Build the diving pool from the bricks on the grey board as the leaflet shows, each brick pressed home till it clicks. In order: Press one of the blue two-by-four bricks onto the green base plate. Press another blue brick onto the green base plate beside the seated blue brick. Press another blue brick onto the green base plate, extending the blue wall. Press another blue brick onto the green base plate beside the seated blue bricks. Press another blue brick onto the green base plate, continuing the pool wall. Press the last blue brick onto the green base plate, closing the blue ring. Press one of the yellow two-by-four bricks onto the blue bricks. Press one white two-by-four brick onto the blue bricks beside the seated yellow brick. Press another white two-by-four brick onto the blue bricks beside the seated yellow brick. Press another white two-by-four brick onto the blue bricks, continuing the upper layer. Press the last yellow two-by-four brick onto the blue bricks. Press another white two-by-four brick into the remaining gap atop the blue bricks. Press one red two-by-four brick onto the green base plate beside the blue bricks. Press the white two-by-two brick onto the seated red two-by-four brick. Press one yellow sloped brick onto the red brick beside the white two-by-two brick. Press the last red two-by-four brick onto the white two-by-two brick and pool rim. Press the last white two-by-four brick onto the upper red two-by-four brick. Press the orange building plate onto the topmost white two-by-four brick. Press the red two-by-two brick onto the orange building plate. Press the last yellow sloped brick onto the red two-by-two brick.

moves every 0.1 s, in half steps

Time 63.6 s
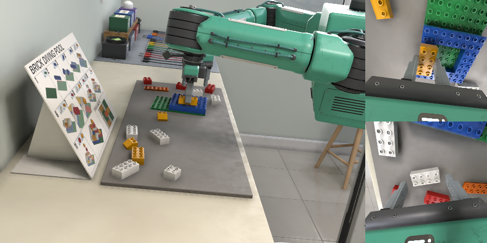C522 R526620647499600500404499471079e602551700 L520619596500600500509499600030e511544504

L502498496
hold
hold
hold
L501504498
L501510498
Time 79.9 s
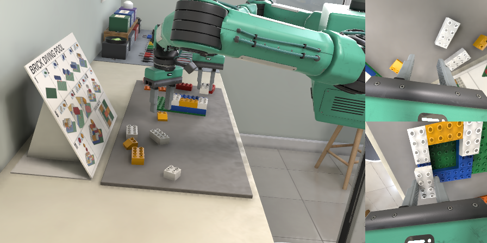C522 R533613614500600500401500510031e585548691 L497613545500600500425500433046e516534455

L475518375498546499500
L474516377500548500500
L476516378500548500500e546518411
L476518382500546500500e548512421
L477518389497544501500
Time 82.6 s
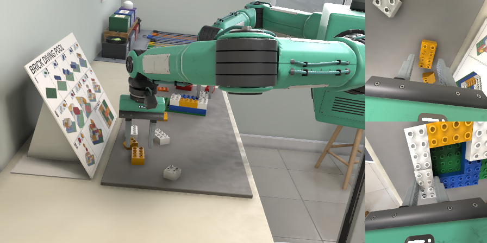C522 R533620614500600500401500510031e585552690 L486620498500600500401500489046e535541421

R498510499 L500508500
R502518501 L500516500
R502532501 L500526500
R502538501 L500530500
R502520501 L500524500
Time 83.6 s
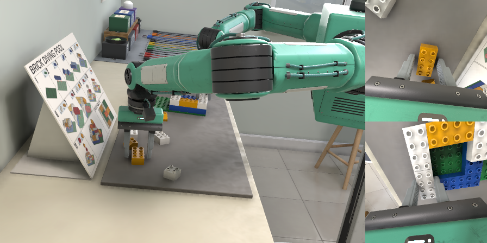C522 R533622614500600500401500510031e585553690 L486628498500600500401500489046e534544422

hold
hold
R502498501499500502516 L502500501500500500460
L502498501500500500460
R502498501500500500500 L502498501500500500460
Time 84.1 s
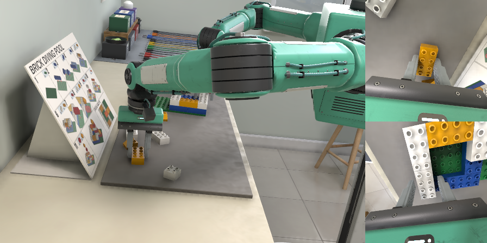C522 R534622614499600500401499510047e585552690 L486628498500600500401500489030e533544422

L502498501500500500490
R503496499 L502494501500500500490
R503482499 L502476501500500500490
R502466501 L506456507500504500500
R503458508 L514438537500516500500e487474520
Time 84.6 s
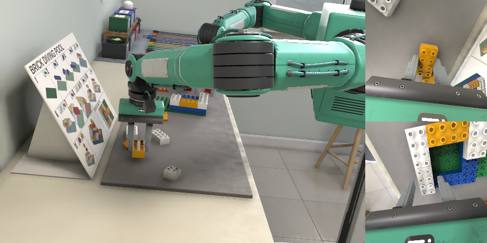C522 R534617614500600500401500510047e585551690 L486622499500600500400500491030e534542422

R506460520500502500500 L523432571500530500500e474464539
R511476553500504500500 L530438601500540500500
R517494584500506500500 L535452614500548500500
R521506601500508500500e582502543 L538464622500550500500
R523512606500510500500e589500542 L540474621500550500500
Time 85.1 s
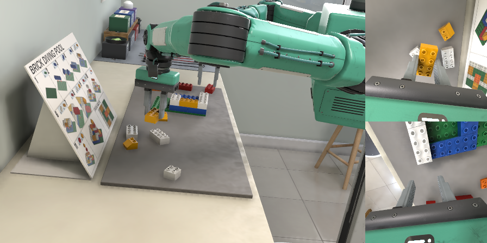C522 R537614633500600500401500515047e599549698 L495608528500600500405500532030e524534438

R524516609500510500500e591506536 L538478622500552500500
R524520609500510500500e584508527 L538482622500552500500
R521520606500510500500 L538486622502550501500
R518516598502508501500 L536488621502550501500
R516514573502506501500 L536492621500552500500
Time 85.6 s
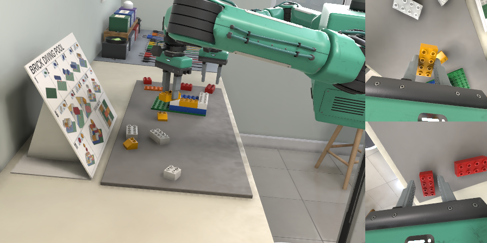C522 R542619661499600500403499524047e622551706 L505604562500600499432500573030e513532467

R510508546 L538494622500552500500e485500622
R504504519500502500500 L536496621502552501500
R503500503 L536498621502552501500
L537504619502552501500
L539508620502552501500
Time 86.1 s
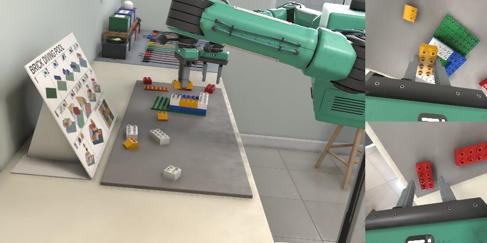C522 R543620666499600500403500525047e626551707 L515605596500600499475501597030e512534500

L537512619502550501500
L535520612500548500500
L525532586500538500500
L517546556502524501500
L507550523502510501500e511530534
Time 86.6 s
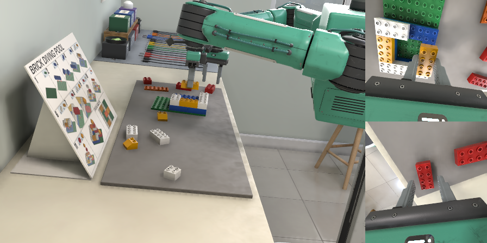C522 R543620666499600500403499525047e626551707 L522614620500600499509501600030e518542526

L501548503502504501500e504526515
L499528497e501514503
Le501506503
hold
hold
L502498496
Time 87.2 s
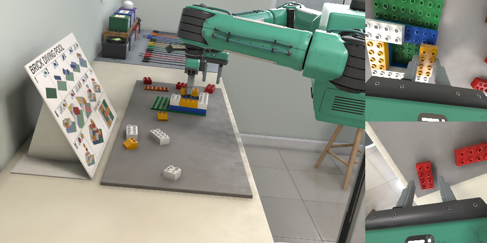C522 R543620666499600500403500525047e626551707 L522619620500600500510500600030e519545528

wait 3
R500496496 L500498496
hold
L500498496
hold
hold
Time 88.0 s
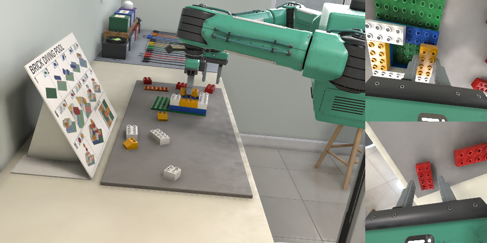C522 R543620666499600500403499525047e626551707 L522619619500600500510500600030e518545527

L509502495
L516506494500498500500
L513506495
L505506498
L502504501
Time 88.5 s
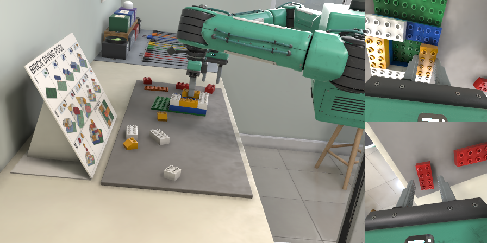C522 R543620665499600500403499525047e626551707 L524620619500600500509500600030e518545527

L503504503
L502510501
L502520496
L502532496
L502538496
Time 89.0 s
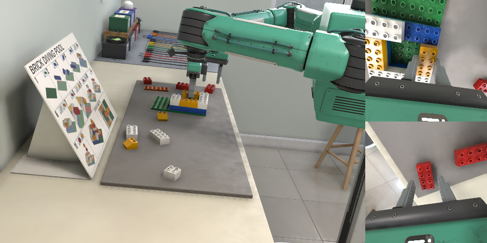C522 R543620665499600500403499525047e626551706 L524622619499600500509500600031e518546528

L502520496
L502502496
L502498496
hold
hold
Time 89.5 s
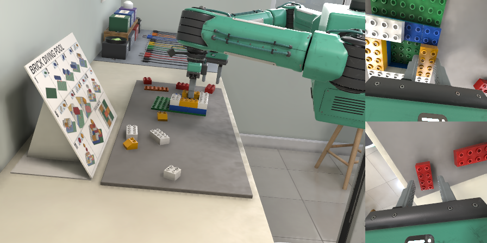C522 R543620666499600500403500525047e626551706 L524622619499600500509500600030e518546527

hold
L502498496499500497516
hold
hold
L503496497500500500500
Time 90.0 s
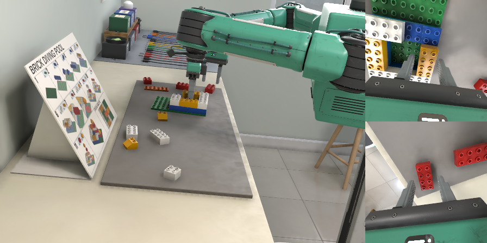C522 R543620666499600500403499525047e626551707 L524622619500600500509500600046e518547527

L503494497
L501478498
L500454496500498500500
L494424484500492500500
L484408467500482500500
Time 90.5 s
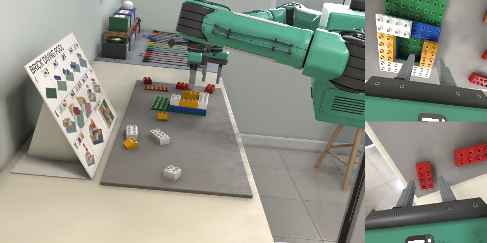C522 R543620666499600500403500525047e626551707 L523610617500600500504500600046e518541525

L470420434500464500500
L456448406500448500500
L448476391500438500500
L446496386500436500500
L446508386500436500500e486492398
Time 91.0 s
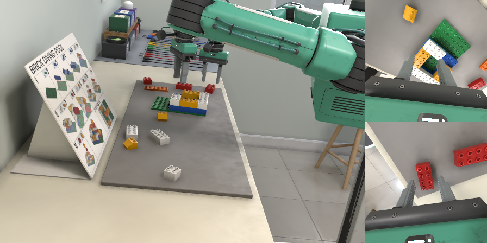C522 R543620665499600500403500525047e626551706 L509601591500600500454500589046e512533501

L447516389500436500500e492498400
L447522389500436500500e497504404
L447528389500436500500e501508409
L447530389498436499500
L448534391498438499500
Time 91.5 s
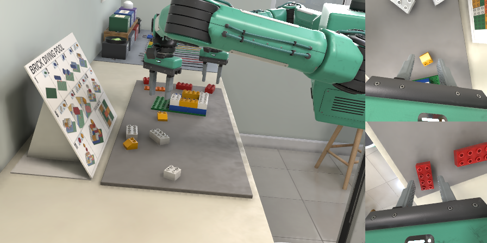C522 R543620665499600500403500525047e626551707 L494608561500600500412500547046e512533473

L449536392500440500500
L449538392500440500500
L450538397500440500500e517514433
L455536405500446500500e516512444
L467526431499460502500e512516459
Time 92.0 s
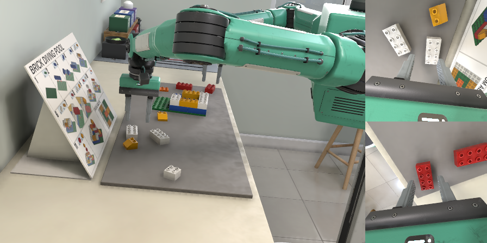C522 R543620665499600500403499525047e626551707 L481619535501600500400501495046e517538453

L480518456499476502500e506516476
L492508479499488502500e503504493
L499502493500496500500e500504500
Le498502505
hold
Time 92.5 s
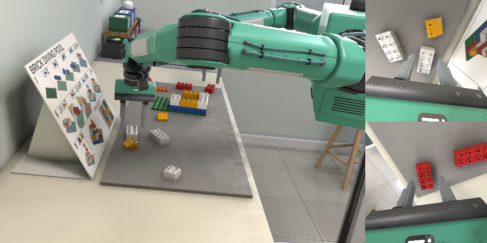C522 R543620665499600500403499525047e626551707 L479620531500600500401500487046e518539449

hold
L501498498
hold
L501506498
L500516500
L500526500
L501530498
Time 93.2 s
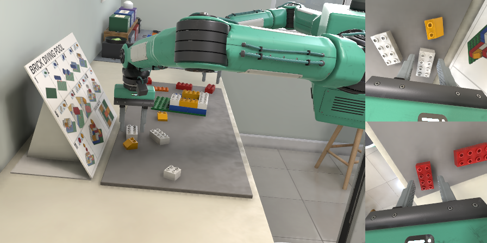C522 R543620665499600500403499525047e626551707 L478625531500600500401500487046e517541450

L503524499
L503514499500500500460
L503504499500500500460
L501500498500500500460
hold
L503496499
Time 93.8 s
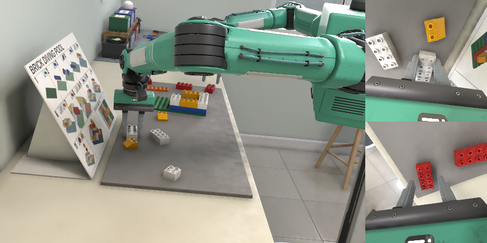C522 R543620665499600500403499525047e626551707 L479628531500600500401500487030e517543450

L506482507500502500500
L510466522
L523450552500504500500
L534442581500506500500
L538442598499508502500e482470575
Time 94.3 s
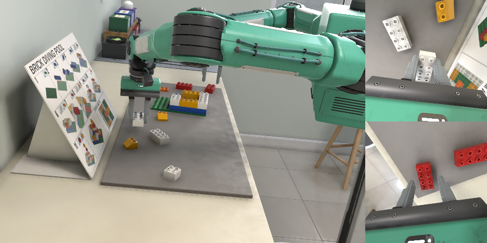C522 R543620665499600500403499525047e626551707 L483618542500600500400500490030e515539457

L540450603500508500500e482474584
L542456606500508500500e485482588
L544460607502508501500e488484595
L543466609502508501500e493486600
L543470609500508500500e498490604
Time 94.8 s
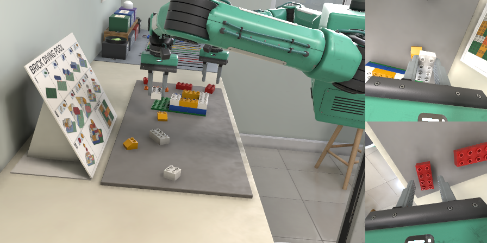C522 R543620666499600500403500525047e626551707 L494607571500600500400500498030e511532481

L545474610500510500500e502496604
L544480612502510501500e507500606
L544490612502508501500e514506607
L543502609502508501500e519512609
L540522597502508501500
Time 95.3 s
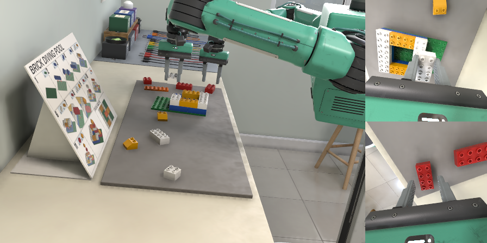C522 R543620666499600500403500525047e626551707 L506603602500600499400500506030e514532510

L533542578502506501500
L518550543
L505544513500502500500
L501526498
hold
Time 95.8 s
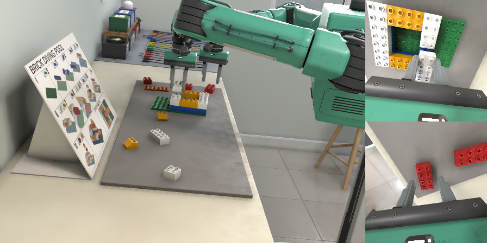C522 R543620665499600500403500525047e626551706 L510614614500600499400500509030e517539522

L503498497502500501500
hold
hold
hold
L499500497
L499506497
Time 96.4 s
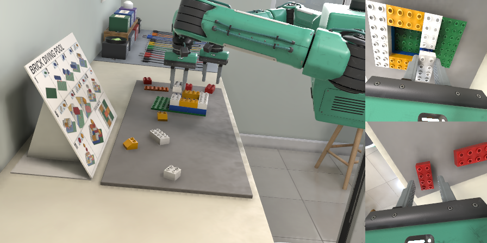C522 R543620666499600500403499525047e626551707 L510615614500600500400500509030e517539522

L501516498
L501522498
L504520495
L506514492
L505510494
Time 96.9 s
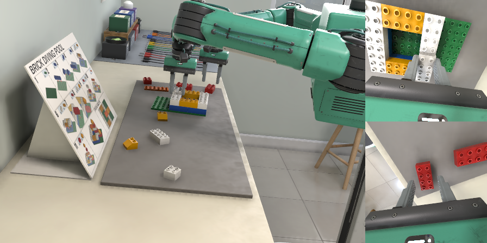C522 R543620666499600500403500525047e626551707 L511620613500600500400500509030e516542522

R502498496 L502508495
R503506497 L502512496
R503516497 L502520496498500499500
R503528499 L502536496
R500534500 L502544496496500500500
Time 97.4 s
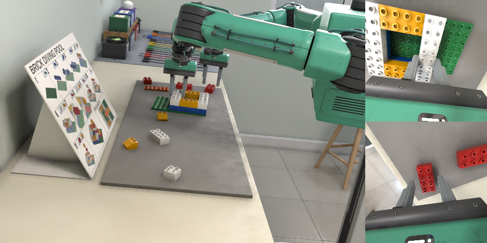C522 R544624665499600500403499525047e625552706 L511622613500600500400500509031e516544522

R498526499 L502524496498500499500
R498514499 L503494497
R501504498 L502486496
L503486497
L503490497
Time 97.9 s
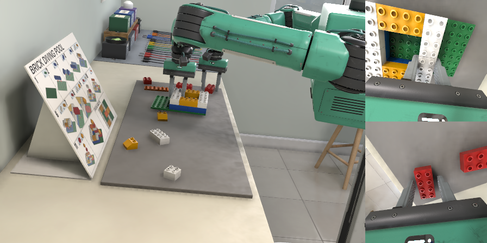C522 R543628665500600500403500525047e625554706 L511622613500600499400500509031e516544522

hold
hold
L501504498
L503510497
L503506497
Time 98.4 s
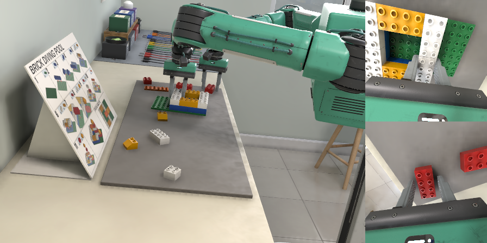C522 R544628666499600500403500525047e625554706 L511623613500600499400500509031e516544522

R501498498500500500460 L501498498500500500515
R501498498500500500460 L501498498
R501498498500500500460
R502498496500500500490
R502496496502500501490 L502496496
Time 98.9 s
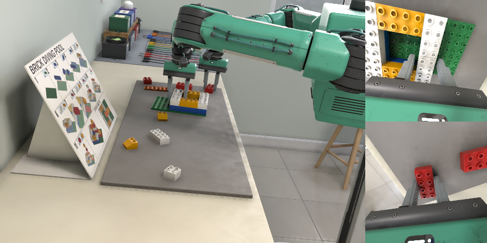C522 R544628665500600500403500525031e625554706 L511623613500600499400500509046e516544522

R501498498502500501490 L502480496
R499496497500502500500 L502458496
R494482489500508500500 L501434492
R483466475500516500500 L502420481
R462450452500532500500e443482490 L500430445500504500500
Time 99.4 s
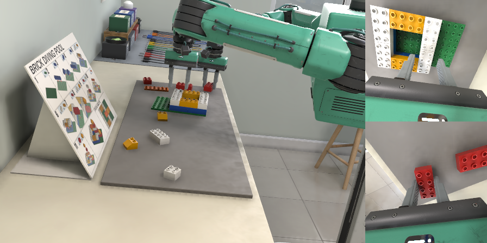C522 R542625663499600500405499531031e623553706 L511611611500600499400500509046e516537519

R443438431500548500500 L499452408500508500500e482462413
R432434417501558498500 L497474383501508498500e480472393
R427436413500562500500 L500488377501508498500
R425440412500564500500 L503500376500510500500
R425444412500564500500 L502504378500510500500
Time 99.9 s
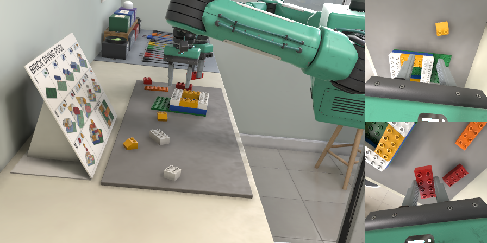C522 R523608642500600500434500575031e597547698 L510604583500600500401500517046e512530490

R424450409502566501500 L501508376498510499500
R421456406501568503500e399476431 L501512376498510499500e510502389
R420466403499570502500e403476424 L501514376500508500500e518504385
R423482407499568502500 L500514377500508500500e524510386
R436512423499556502500 L501516380499510497500e531518387
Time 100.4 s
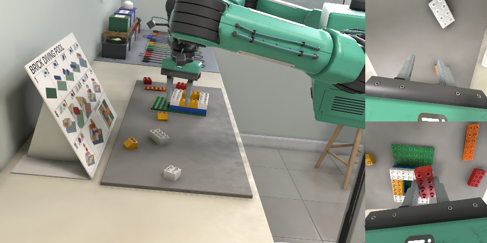C522 R502598617500600500491500600031e571541679 L510607550499600500403499525046e516531458

R455546445499540502500 L501516380499510497500e539520388
R477584472499522502500 L502518383500508500500e547520390
R494606493 L502518383499508502500e554520393
R504592502 L502520383498510499500e561522398
R505562502500500500500 L501520384498510499500e566522405
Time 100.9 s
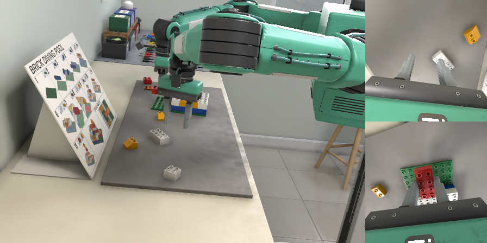C522 R495619609499600500510500599031e564551671 L509613517500600500406500534046e530536427

R504530502 L501520384498508499500e573522410
L499522384500508500500e579524415
R502498501 L500522386500510500500
L501520393497508501500
L501516419497506501500
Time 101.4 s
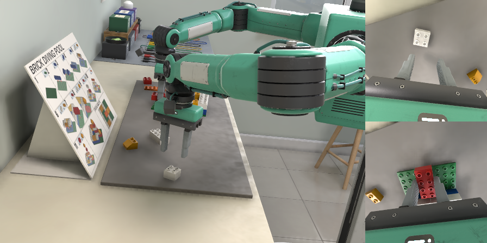C522 R495623609500600500510500599031e564553671 L509619485500600500409500542046e553543405

L501510448
L502504477
hold
L502498501
hold
hold
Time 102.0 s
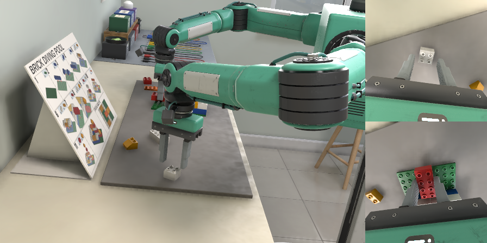C522 R495623609500600500510500599031e564553671 L509621478500600500410500543046e558546401

hold
R503498503 L503496503
L502496505
R503498503
hold
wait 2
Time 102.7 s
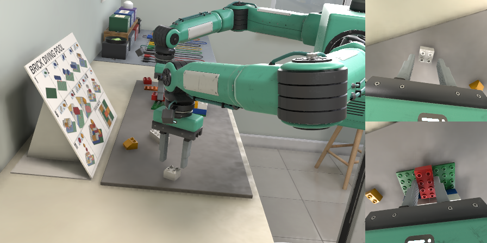C522 R495623610500600500510500599031e564553671 L509621478500600500410500543046e558545401

R511504500
R517510501
R514512502
R508508501
R505504504
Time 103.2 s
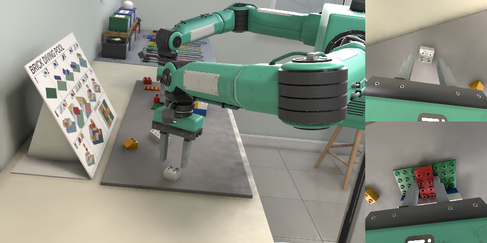C522 R497625610499600500511500599031e565554672 L509620479500600500410500543046e558545401

R504502506 L502500501500502500500
R503510503 L504506502
R502518501 L504514502
R502532501500500500500 L502524501
R502542501 L499530502
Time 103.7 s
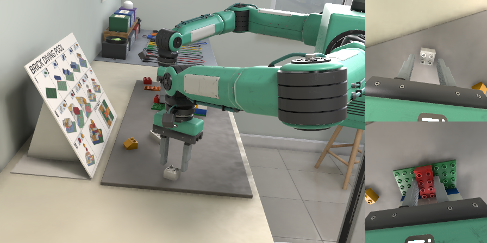C522 R497626610499600500511500599031e565555672 L509624478500600500410500544046e557546402

R502520501 L499524502
R504504502 L497516501
R504500502
hold
hold
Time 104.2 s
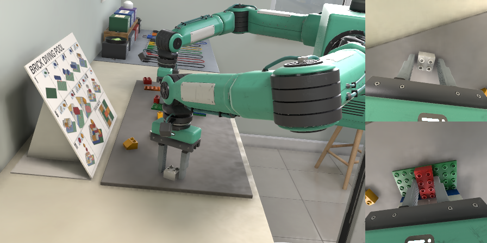C522 R497627610499600500511500599031e565555672 L509628478500600500410500544046e557547402

L504496502
R502498501501500498516 L504498502500500500460
L502498501500500500460
L502498501500500500466
hold
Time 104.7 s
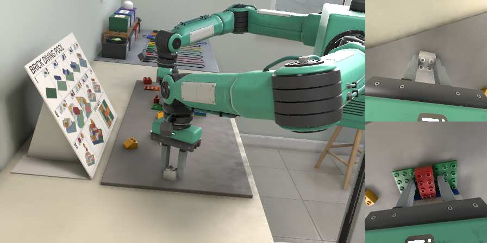C522 R497627610500600501511499599047e565555672 L509628478500600500410500544030e557547402

R502494501 L503496503
R504478502e500488500 L501484513500504500500
R505456504e501474503 L500468529500508500500
R507426518 L499456561500516500500
R516410538 L498450589500524500500e433470553
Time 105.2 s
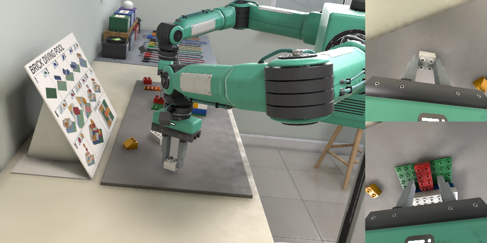C522 R498618611500600501511499599047e566550674 L508622485500600500413500549030e552545405

R526420570499502502500 L496450608500528500500e417460573
R538448598500504500500 L494454616500530500500e415466583
R543478611498506499500 L495460618500532500500e418472591
R544504614 L495464618500532500500e425472596
R544522614500504500500 L494466618502530501500e433474601
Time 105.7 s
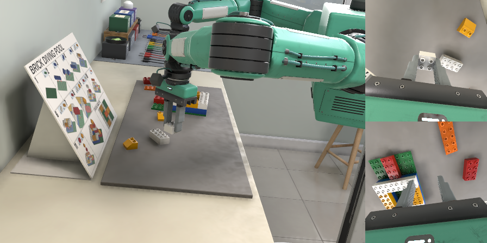C522 R507606636499600500514501599047e584545689 L507611516501600500431501572030e530535428

R541532610500506500500 L494466618502530501500e439476607
R540544603 L494470616500532500500e446484607
R537548595501504498500 L494472618500532500500e452486612
R526544569 L493476619502532501500e460488614
R516534538502502501500 L493476619502532501500
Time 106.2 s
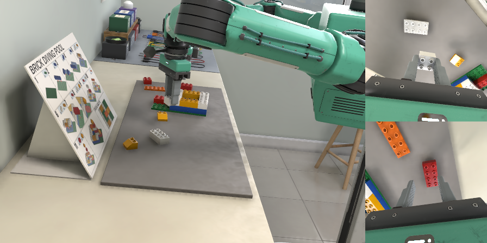C522 R516618663500600499518501598047e601550699 L505603549501600499455501589030e516530457

R509518515 L494478618502532501500
L494482618502532501500
L494484618502532501500
L493488619501532503500e496504621
L495494620501532503500e504508624
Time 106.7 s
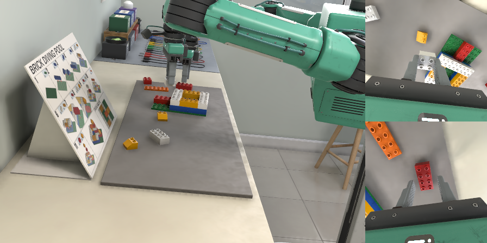C522 R517620665499600500518500598047e603551700 L503599582501600500484500599030e512530489

L494502618502532501500e509518622
L494518611502530501500
L494534598501526503500
L496562559501518503500
L498582523502508501500
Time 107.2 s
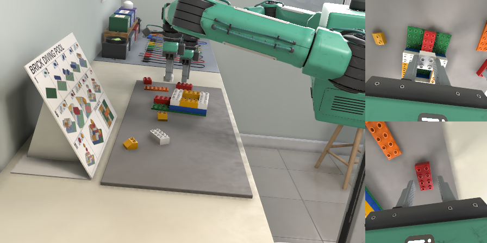C522 R517621665499600500518500598047e602551700 L502606610501600499509501600030e515538517

L497574501
L500552496
L502526496
hold
hold
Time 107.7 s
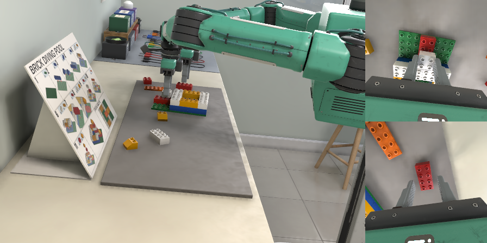C522 R517620665499600500518500598047e602551700 L501619610501600500510500600030e515545519

R501498498
hold
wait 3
R502498496 L501498494
R501498494
hold
